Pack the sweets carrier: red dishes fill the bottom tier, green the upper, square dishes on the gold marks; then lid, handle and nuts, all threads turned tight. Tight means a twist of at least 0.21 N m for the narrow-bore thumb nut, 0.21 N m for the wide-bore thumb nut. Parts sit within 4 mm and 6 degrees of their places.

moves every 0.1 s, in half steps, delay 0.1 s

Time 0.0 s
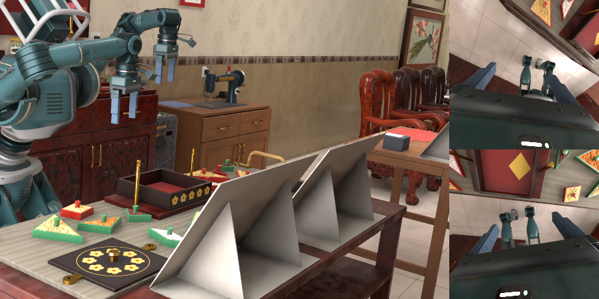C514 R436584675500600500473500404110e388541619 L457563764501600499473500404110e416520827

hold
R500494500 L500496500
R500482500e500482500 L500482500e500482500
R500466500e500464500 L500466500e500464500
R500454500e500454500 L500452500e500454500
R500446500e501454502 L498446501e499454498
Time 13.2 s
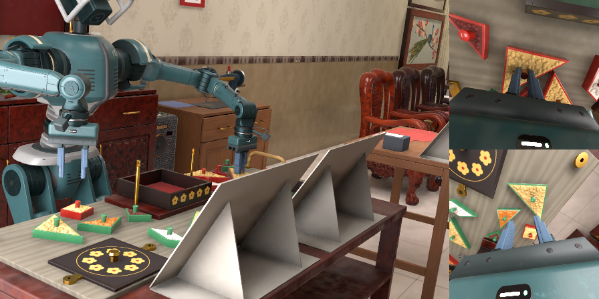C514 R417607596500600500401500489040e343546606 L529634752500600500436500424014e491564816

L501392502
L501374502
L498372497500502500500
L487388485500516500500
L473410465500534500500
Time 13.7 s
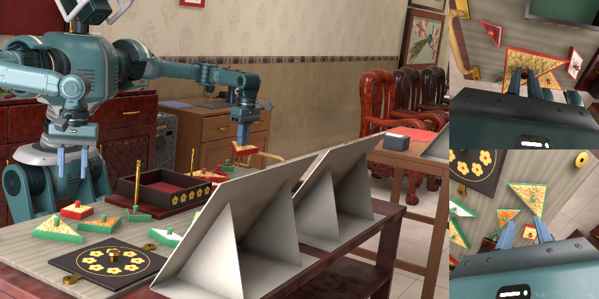C514 R417607596500600500401500489040e343546606 L528603752500600499434500425014e492556816

L452446438502562499500e525486458
L433474415502584499500e530492442
L425494403501596502500e532500431
L422498398500602503500e531506422
L420500400500600500500e529504412
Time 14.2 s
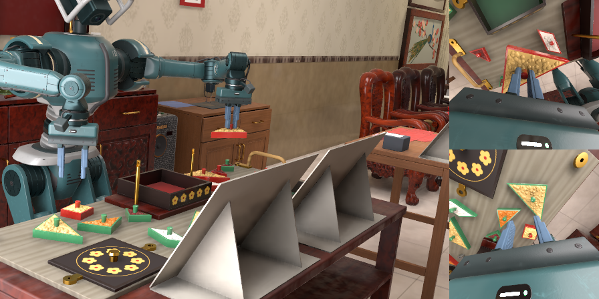C514 R417607596500600500401500489040e343546606 L515593734500600500403500475014e498555805

L419500398499602498500e525502402
L419500398498602501500e519502394
L420498399498602501500e512486394
L420498399500602500500e505474392
L425504403500598500500e495486391
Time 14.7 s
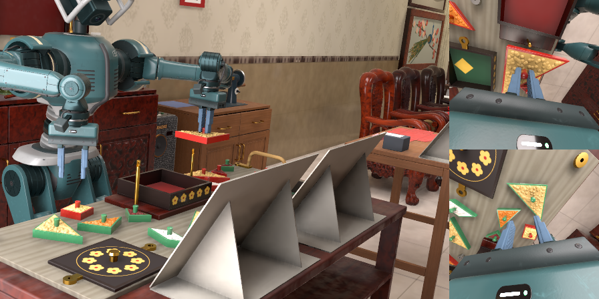C514 R417607596500600500401500489040e343546606 L491593704500600501431500572014e504553772

L436526418498582501500e489506408
L452552438498562501500
L473582465498536501500
L490598485498514501500
L499584498
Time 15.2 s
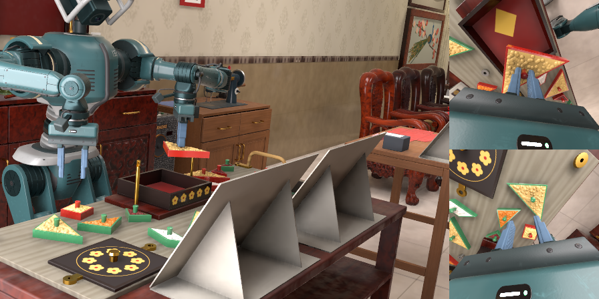C514 R417607596500600500401500489040e343546606 L478604687500600501481499598014e502557757

L500556500
L500524500
hold
L501500502
hold
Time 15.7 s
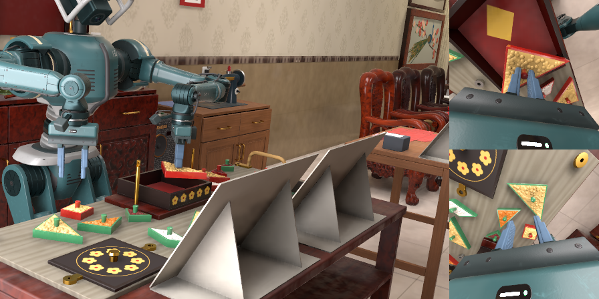C514 R417607596500600500401500489040e343546606 L478617687500600501482499598014e501564758

hold
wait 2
L502504499
L503512498
L502524499
L502530499
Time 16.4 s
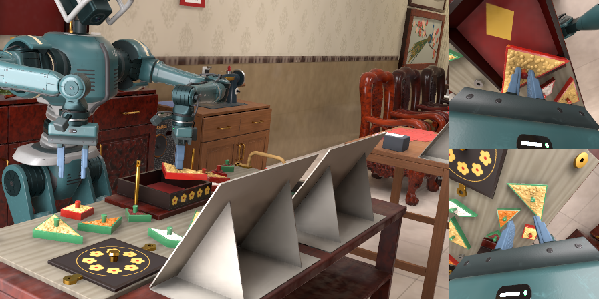C514 R417607596500600500401500489040e343546606 L479618687500600501482499598014e501565758

L500528500
L500524500
L501522502
L501522502
L501520502
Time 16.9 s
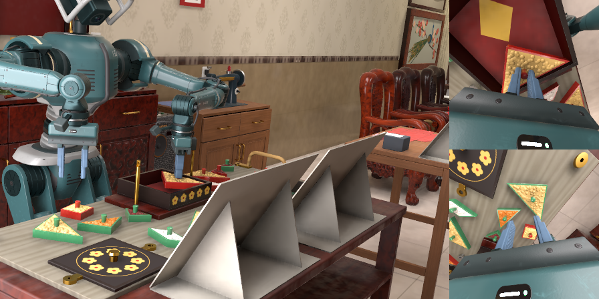C514 R417607596500600500401500489040e343546606 L479626687500600501482499598014e500569758

L500518503
L500510503
hold
hold
L500502500500502500512
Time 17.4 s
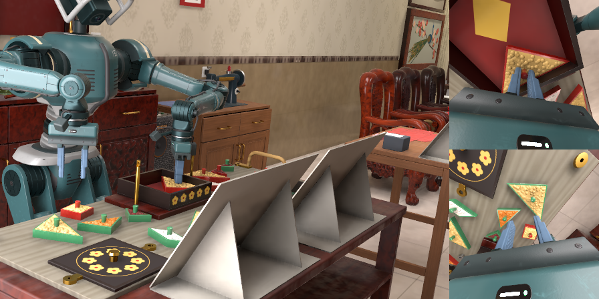C514 R417607596500600500401500489040e343546606 L479629687500600501482499598014e500570759

hold
hold
hold
L500490500
L500474500
L502444499
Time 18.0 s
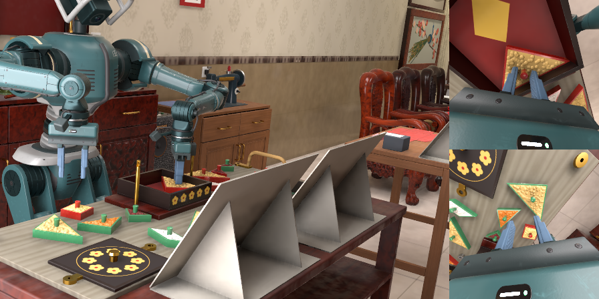C514 R417607596500600500401500489040e343546606 L479628687500600501482499598026e500569759

L501412502e509452499
L506396513e510446508
L511400534e511450526
L522428563500500500506e513464561
L532464592500502500500e511482597
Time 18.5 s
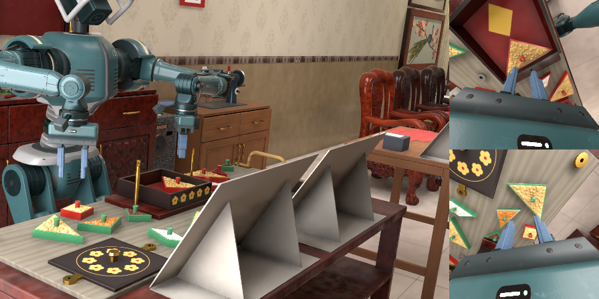C514 R417607596500600500401500489040e343545606 L480607690500600500482500598026e502559761

L540486613e504494621
L539498619501502502500e493496627
L540502621
L543502621502504499500
L539512612
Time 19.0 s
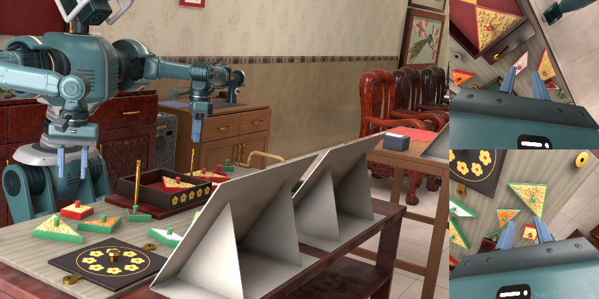C514 R417607596500600500401500489040e343546606 L491602722500600500484500599032e500556800

L534532598
L523562572501502502500
L512590535
L504592512
L502566503
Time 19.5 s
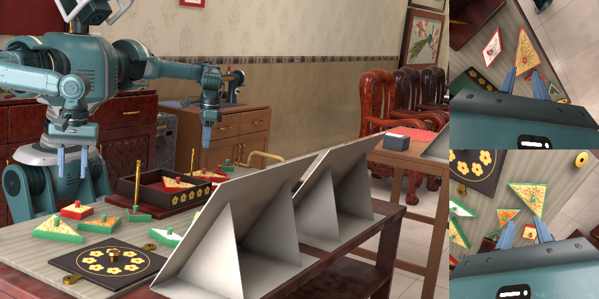C514 R417607596500600500401500489040e343546606 L497617741500600500486500599032e492560816

L500538500
hold
L500504500
hold
L500500500
hold
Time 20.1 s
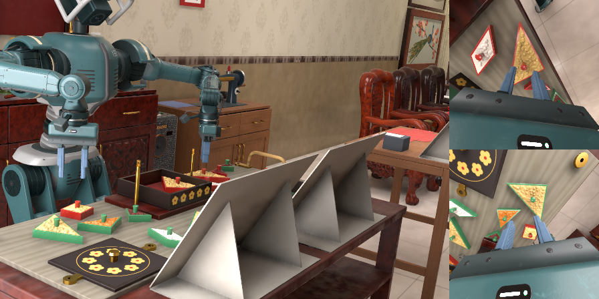C514 R417607596500600500401500489040e343546606 L498624742500600501486499599032e492562816

hold
L500510500
L500522500e501496502
L501536502e500504497
L501540502e500508500
L498536501
L499526498
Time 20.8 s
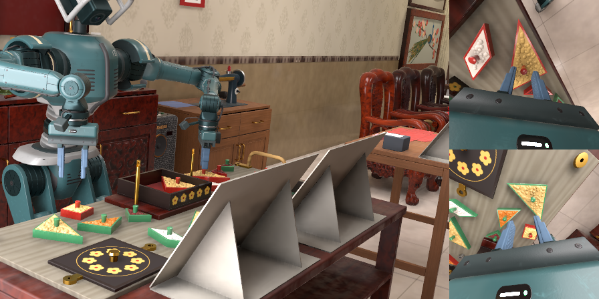C514 R417607596500600500401500489040e343546606 L498631742500600501486499599032e492563815

L500514500
hold
hold
L500500500498500501468
hold
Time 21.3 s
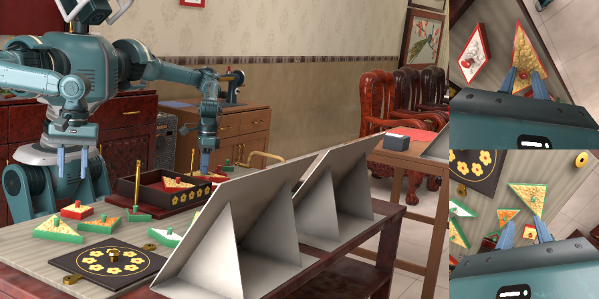C514 R417607596500600500401500489040e343546606 L498635742500600501486499599032e492564815

L500500500500500500500
hold
hold
hold
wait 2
L500482500
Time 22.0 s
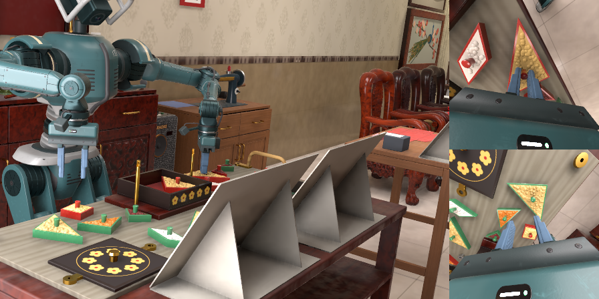C514 R417607596500600500401500489040e343546606 L498635742500600500486500599014e492564815

L500458500
L502420499
L500390497
L498376487502496499500
L493380469502490499500
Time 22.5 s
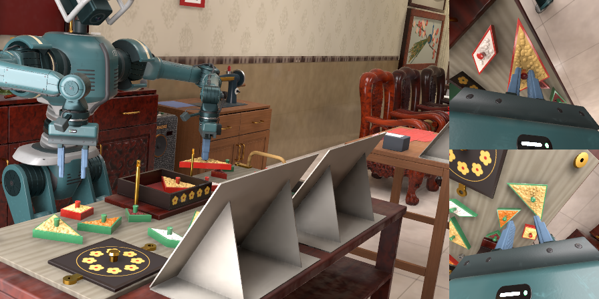C514 R417607596500600500401500489040e343546606 L498616741500600500486500599014e492558816

L487400436500480500500
L483424405500470500500e547478396
L477456382500464500500e546484373
L474482375500462500500e534490367
L472496373500460500500
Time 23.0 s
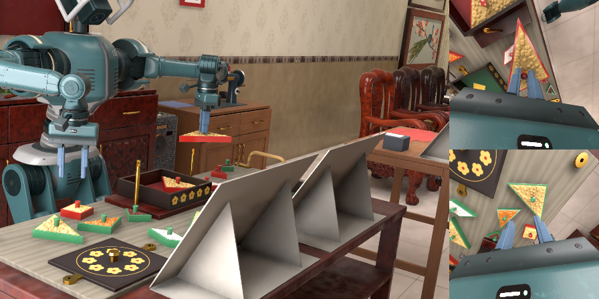C514 R417607596500600500401500489040e343545606 L493596719500600500462500593014e503553788

L474500372500458500500
L472500369497458500500
L474502367497460500500
L474518372499460498500
L477538382500462500500e466510392
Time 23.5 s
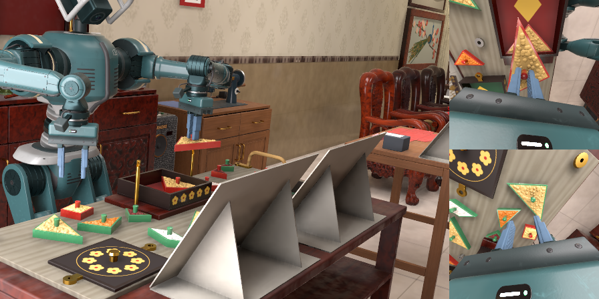C514 R417607596500600500401500489040e343545606 L486596684499600501431499572014e501553753

L482570408497470500500e468526420
L488590438497480500500e476536451
L494582467e485536474
L499556488
L502528499
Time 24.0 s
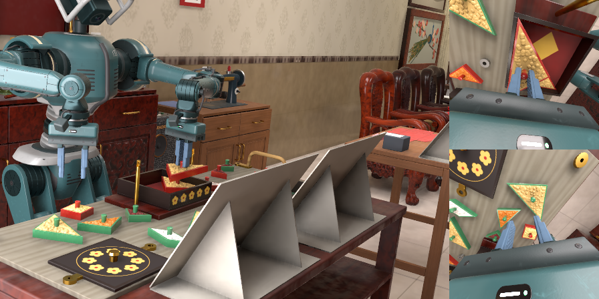C514 R417607596500600500401500489040e343546606 L482614666500600501418499557014e495561740

hold
L501500502
hold
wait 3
L500506500
L502516499
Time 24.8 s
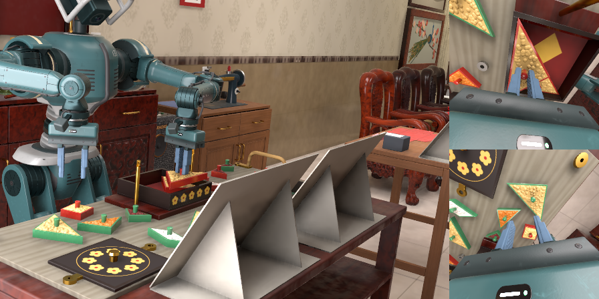C514 R417607596500600500401500489040e343546606 L482617666500600500418500557014e495562740

L502526499
L502530499
L500528500500498500500
L500522500
L500522497
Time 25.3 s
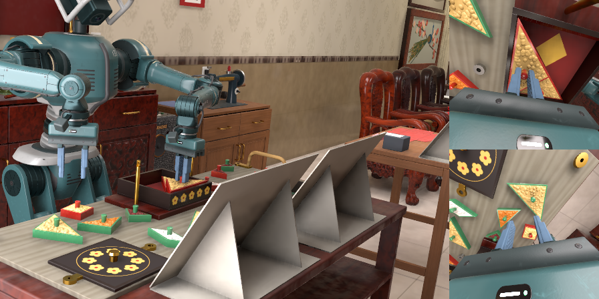C514 R417607596500600500401500489040e343546606 L483623666500600500418500557014e494565740

L500524497
L502522499
L503516500
L500510500
hold
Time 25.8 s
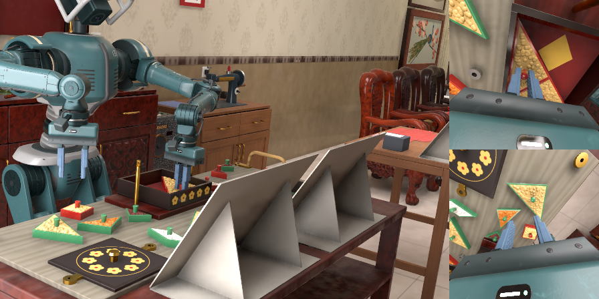C514 R417607596500600500401500489040e343546606 L483629666500600500418500557014e493568739

hold
L500502500500500500512
hold
hold
hold
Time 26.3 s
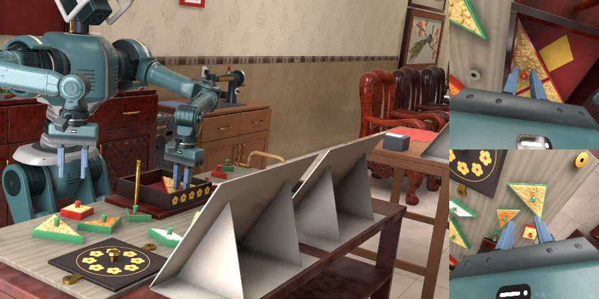C514 R417607596500600500401500489040e343546606 L483629665500600500418500557026e493568739

L500492500
L500476500
L500448500
L501416502
L504398509
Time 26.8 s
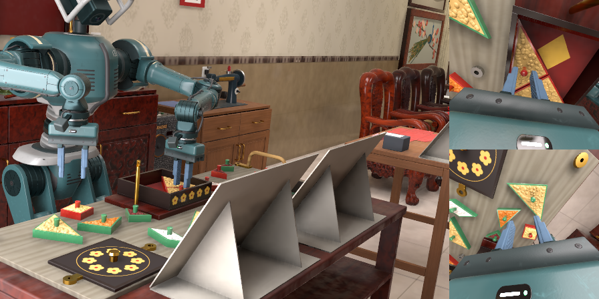C514 R417607596500600500401500489040e343546606 L483624666500600500418500557026e494566740

L509400528500502500500e518446522
L520424554500504500506
L533458586
L539486609501504502500
L541496615501506502500
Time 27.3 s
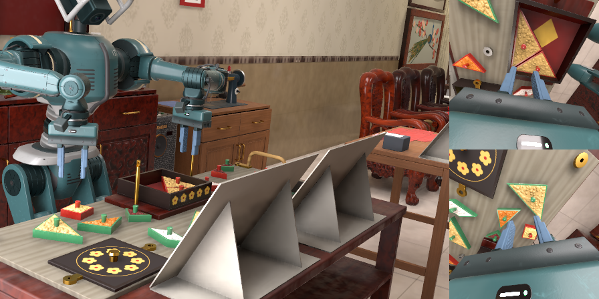C514 R417607596500600500401500489040e343545606 L487603677500600499419501558032e500556751

L542500617503506500500e518496617
L541504615503504500500
L537516606500504500500
L532538592500504500500
L523566564
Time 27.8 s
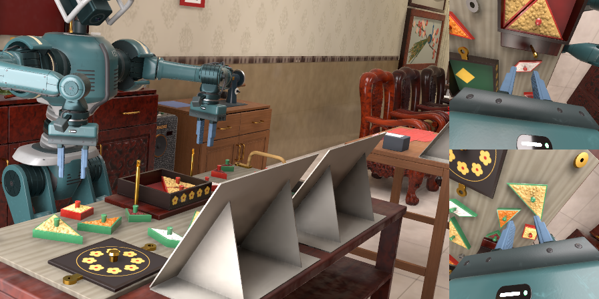C514 R417607596500600500401500489040e343546606 L498604710500600499422501562032e503557787

L512590531
L504588509
L501566502
L500536500
hold
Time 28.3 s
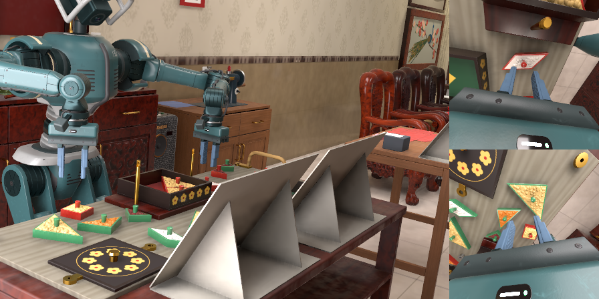C514 R417607596500600500401500489040e343546606 L501624716500600500422500563032e501565791

L500502500
hold
L500500500
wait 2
L500512500
L500524500
L500534500e499506496
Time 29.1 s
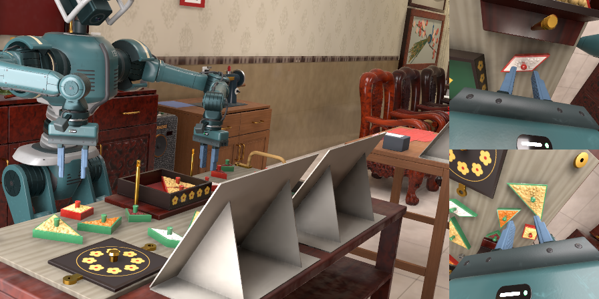C514 R417607596500600500401500489040e343546606 L501626716500600500422500563032e501566791

L502538499
L500536500
L499528498
L499516498
L500506500
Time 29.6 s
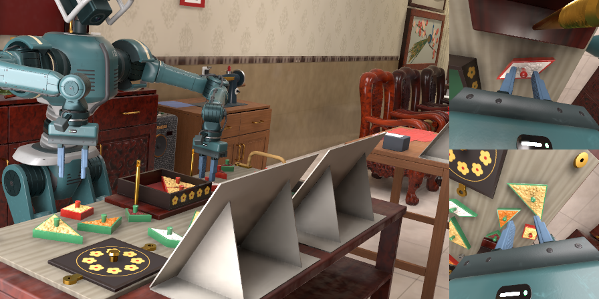C514 R417607596500600500401500489040e343546606 L501634716500600500422500563032e501568790

hold
L500498500500500500468
hold
L500500500
hold
